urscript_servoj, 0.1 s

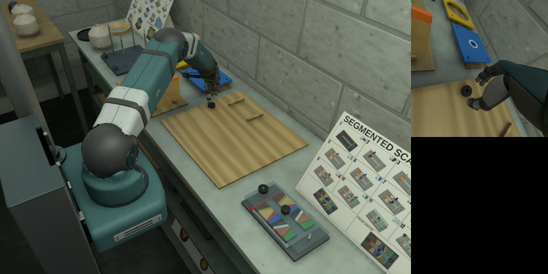R joints -40 70 62 12 0, 612 479 73, -1 -1 -100, 77 64 -2, 45, tips 16 17 124, 24 77 125, 7 77 125. Torso joints 789. Base. Camera -55 -600 939, 38 65 -65, 86 -52 -2
servoj([-0.6933, 1.2221, 1.0844, 0.2042, 0.0011])
rq_move(134)
set_thumb([0.016, 0.017, 0.124])
set_index([0.024, 0.077, 0.125])
set_middle([0.007, 0.077, 0.125])
set_torso([0.789])
set_base([0.000, 0.000, 0.0000])

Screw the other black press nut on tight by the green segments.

servoj([-0.6987, 1.3026, 1.0075, 0.1870, 0.0011])
set_index([0.023, 0.077, 0.125])
set_base([0.000, 0.000, -0.0001])
